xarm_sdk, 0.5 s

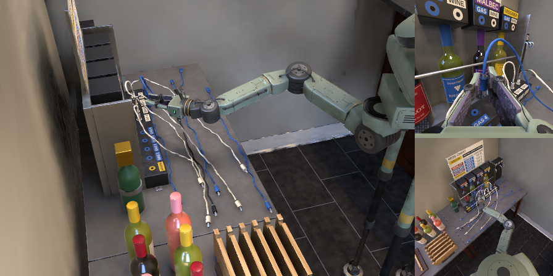R 1035 -166 985, 96 -29 -5, -29 -96 1, 14. Base. Camera 651 1219 1924, 10 -78 -62, -99 -10 -3
arm.set_servo_cartesian([1035.1, -166.1, 985.2, 165.0, -87.3, -1.7])
arm.set_gripper_position(97)
base.move(0.0, 0.0, 0.0)

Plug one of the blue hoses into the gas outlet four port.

arm.set_servo_cartesian([1072.3, -153.0, 900.6, 165.6, -87.5, 10.6])
arm.set_gripper_position(0)
